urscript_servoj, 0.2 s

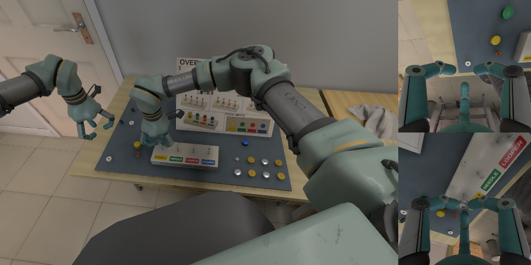R joints 86 10 -107 80 -117 85 71, 524 -15 93, 0 0 -100, -91 41 0, 20, tips 0 -20 132, 15 8 132, -15 8 132. L joints 87 25 -100 67 -116 93 -76, 612 186 140, 0 0 -100, 0 -100 0, 36, tips 0 26 133, 23 -13 133, -22 -13 133. Torso joints 393. Base. Head -18 51. Camera 100 -23 661, 59 -20 -79, -32 -95 0
servoj([1.4928, 0.1821, -1.8672, 1.4045, -2.0366, 1.4859, 1.2357]) # right
rq_move(220) # right
set_thumb([0.000, -0.020, 0.132]) # right
set_index([0.015, 0.008, 0.132]) # right
set_middle([-0.015, 0.008, 0.132]) # right
servoj([1.5197, 0.4398, -1.7489, 1.1706, -2.0260, 1.6266, -1.3247]) # left
rq_move(190) # left
set_thumb([0.000, 0.026, 0.133]) # left
set_index([0.023, -0.013, 0.133]) # left
set_middle([-0.022, -0.013, 0.133]) # left
set_torso([0.393])
set_base([0.000, 0.000, 0.0000])
set_head([-0.3213, 0.8985])

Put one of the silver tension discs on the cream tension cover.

servoj([1.4801, 0.1791, -1.8705, 1.3951, -2.0422, 1.4761, 1.2368]) # right
rq_move(246) # right
set_thumb([0.000, -0.015, 0.129]) # right
set_index([0.008, 0.005, 0.128]) # right
set_middle([-0.009, 0.003, 0.127]) # right
set_thumb([0.000, 0.027, 0.133]) # left
set_middle([-0.023, -0.013, 0.133]) # left
